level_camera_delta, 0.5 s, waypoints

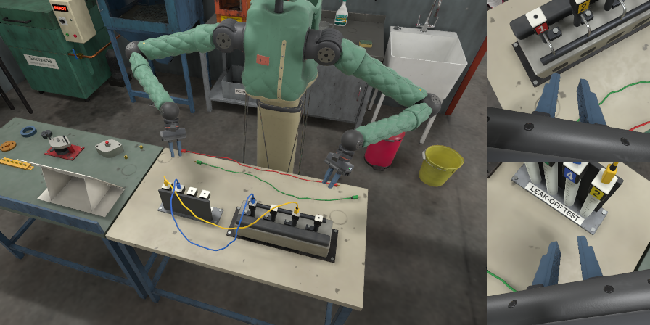R -348 1078 1097, 9 82 -57, -86 -22 -45, 25. L 339 1055 884, -40 83 -39, -54 12 83, 25. Base. Camera 2147, -2 72 69, 100 2 0

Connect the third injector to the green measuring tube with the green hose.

R548539580544468534500 L602539557527519448500 B500500500
